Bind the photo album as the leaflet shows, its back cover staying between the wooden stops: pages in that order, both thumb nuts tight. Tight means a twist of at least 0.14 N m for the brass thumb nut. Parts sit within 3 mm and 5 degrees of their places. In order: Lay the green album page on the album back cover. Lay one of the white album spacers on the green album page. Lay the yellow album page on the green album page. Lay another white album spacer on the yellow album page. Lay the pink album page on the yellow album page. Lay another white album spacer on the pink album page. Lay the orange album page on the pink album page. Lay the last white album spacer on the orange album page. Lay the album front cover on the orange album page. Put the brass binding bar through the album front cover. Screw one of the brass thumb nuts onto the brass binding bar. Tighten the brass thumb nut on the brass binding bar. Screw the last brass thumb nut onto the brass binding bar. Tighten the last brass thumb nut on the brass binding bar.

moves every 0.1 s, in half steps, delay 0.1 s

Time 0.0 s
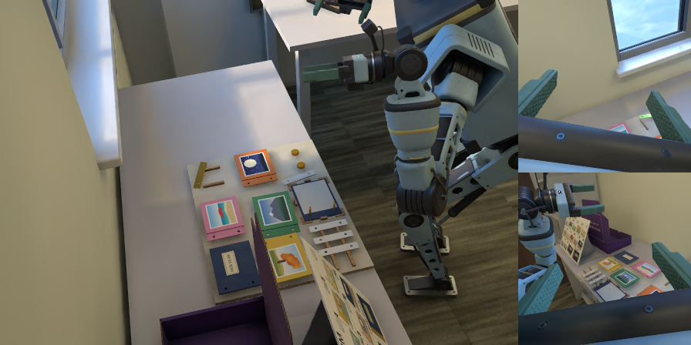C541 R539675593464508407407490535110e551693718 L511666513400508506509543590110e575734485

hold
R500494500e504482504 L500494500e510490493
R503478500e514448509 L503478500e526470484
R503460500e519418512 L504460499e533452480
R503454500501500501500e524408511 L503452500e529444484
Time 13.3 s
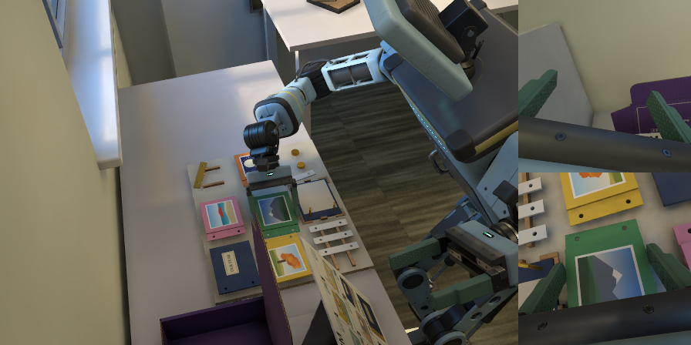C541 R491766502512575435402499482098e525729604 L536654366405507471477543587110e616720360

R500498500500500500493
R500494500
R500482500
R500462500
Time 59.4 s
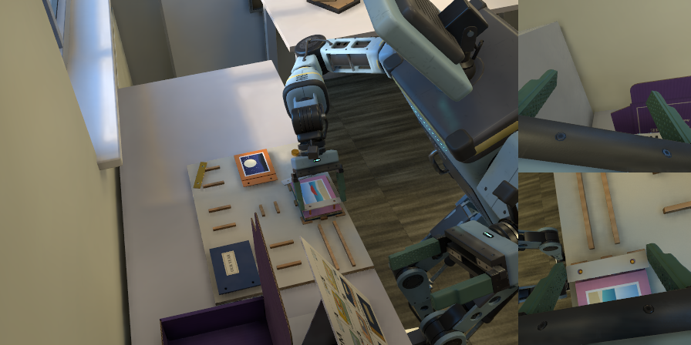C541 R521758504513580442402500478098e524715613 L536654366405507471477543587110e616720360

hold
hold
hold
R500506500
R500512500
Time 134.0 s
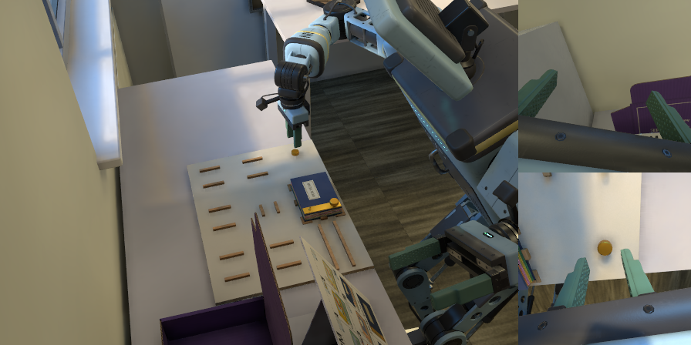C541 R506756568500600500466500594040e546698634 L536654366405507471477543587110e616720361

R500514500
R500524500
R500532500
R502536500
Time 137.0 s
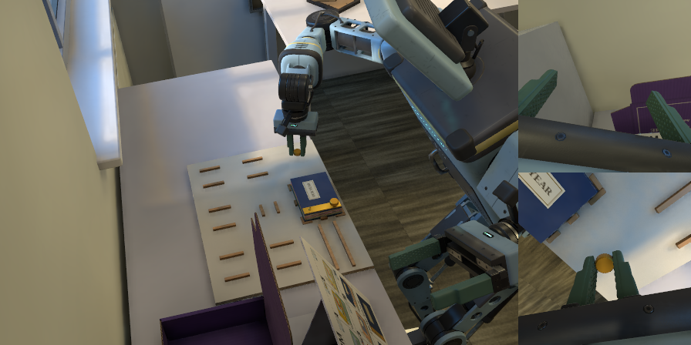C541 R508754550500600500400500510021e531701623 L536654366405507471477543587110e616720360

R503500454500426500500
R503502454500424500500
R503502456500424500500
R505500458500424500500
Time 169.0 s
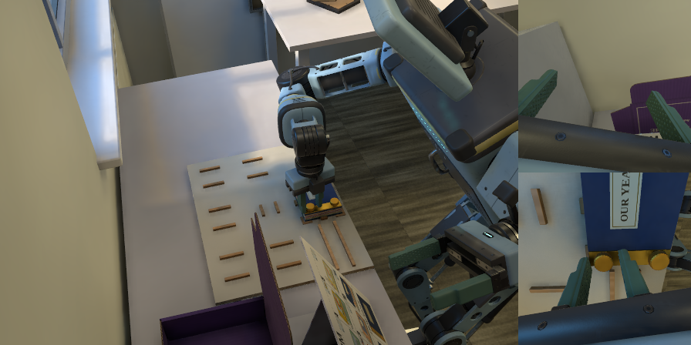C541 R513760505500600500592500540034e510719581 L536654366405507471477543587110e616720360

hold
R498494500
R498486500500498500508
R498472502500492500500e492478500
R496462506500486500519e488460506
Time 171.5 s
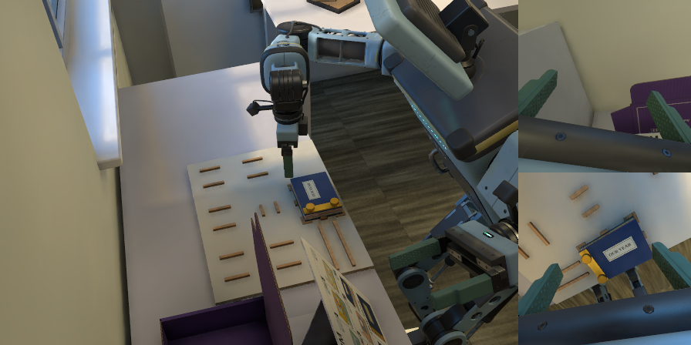C541 R502731519500600500511500599110e509692594 L536654366405507471477543587110e616720361

hold
hold
hold
hold
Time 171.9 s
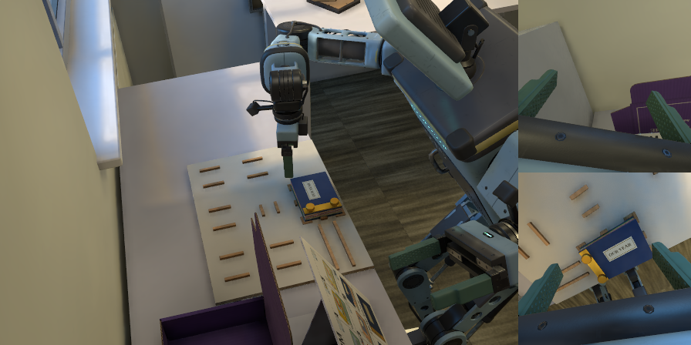C541 R502731519500600500511500599110e509692594 L536654366405507471477543587110e616720361

done
